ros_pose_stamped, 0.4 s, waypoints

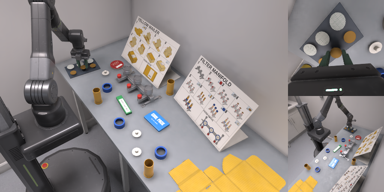R 393 343 44, 0 0 -100, 72 -70 0, 39. Base. Camera -38 -951 1087, 41 57 -71, 82 -58 0
pose: {position: {x: 0.3927, y: 0.3435, z: 0.0444}, orientation: {x: 0.921, y: 0.389, z: -0.001, w: 0.001}}
gripper: {position: 0.0388}
base: {forward: 0.0000, left: 0.0000, turn_left: 0.000}

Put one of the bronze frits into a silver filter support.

pose: {position: {x: 0.4253, y: 0.2708, z: 0.0874}, orientation: {x: 0.921, y: 0.389, z: 0.003, w: -0.002}}
gripper: {position: 0.0379}
base: {forward: -0.0002, left: -0.0002, turn_left: 0.000}
